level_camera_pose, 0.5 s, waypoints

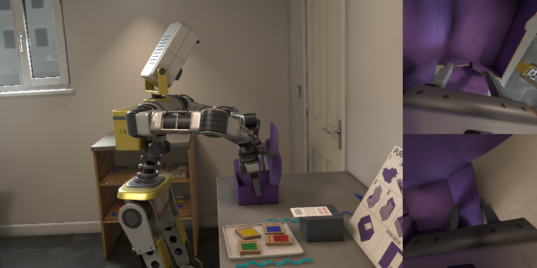R 185 513 1580, 18 98 4, -1 4 -100, 48. L 190 483 1785, 2 100 -1, -100 2 0, 76. Base. Camera 565, -1 18 98, 100 6 0
R546628645518598504499504400048 L548621696502600499400502500076 B500500500

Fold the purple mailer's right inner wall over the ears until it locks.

R546634642517599499499499400022 L547623696501600500400501500077
